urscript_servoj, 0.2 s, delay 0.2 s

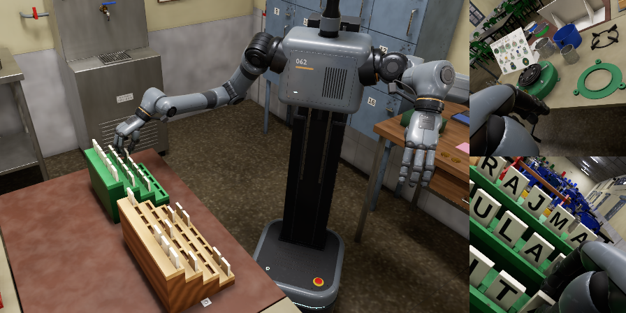R joints -27 27 34 114 29 -52 14, 359 -639 120, 20 -12 -97, 79 -56 23, 2, tips 17 38 123, 24 57 124, 6 56 124, -13 42 57. L joints 27 82 -7 133 69 -84 51, 519 277 380, 0 0 -100, -100 0 0, 96, tips 17 13 122, 29 -106 123, 6 -107 125, -18 -107 121. Torso joints 712. Camera 1431 130 954, -79 -26 -56, -32 95 1
servoj([-0.4788, 0.4712, 0.6002, 1.9826, 0.5005, -0.9130, 0.2407]) # right
rq_move(251) # right
set_thumb([0.017, 0.038, 0.123]) # right
set_index([0.024, 0.057, 0.124]) # right
set_middle([0.006, 0.056, 0.124]) # right
set_ring([-0.013, 0.042, 0.057]) # right
servoj([0.4678, 1.4323, -0.1212, 2.3143, 1.2129, -1.4729, 0.8903]) # left
rq_move(0) # left
set_thumb([0.017, 0.013, 0.122]) # left
set_index([0.029, -0.106, 0.123]) # left
set_middle([0.006, -0.107, 0.125]) # left
set_ring([-0.018, -0.107, 0.121]) # left
set_torso([0.712])

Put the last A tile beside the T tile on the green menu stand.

servoj([-0.4724, 0.4589, 0.5859, 1.9583, 0.4879, -0.8890, 0.2337]) # right
rq_move(255) # right
set_thumb([0.017, 0.037, 0.123]) # right
set_index([0.024, 0.058, 0.124]) # right
set_middle([0.006, 0.057, 0.124]) # right
set_ring([-0.013, 0.041, 0.058]) # right
